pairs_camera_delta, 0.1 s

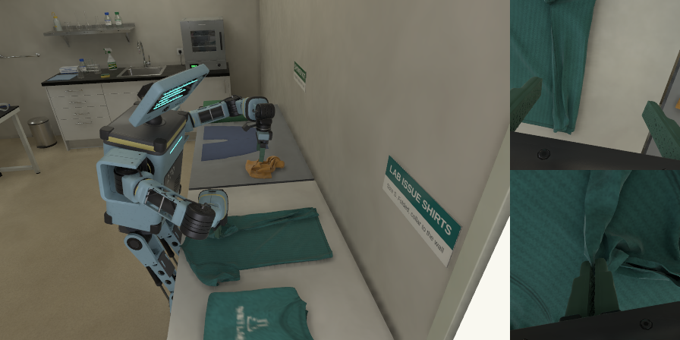R -168 290 1465, -1 84 54, 42 -48 77, 3. L 24 -78 1530, -10 87 47, -9 -48 87, 110. Base. Camera 1042, -3 -87 -50

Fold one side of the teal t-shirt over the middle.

R: position x=-8 y=+9 z=-6 rotation rx=+0.2 ry=+6.3 rz=+3.6 grip=+1 | L: position x=+0 y=-1 z=-1 | base forward=+0 left=+0 turn_left=+0.0
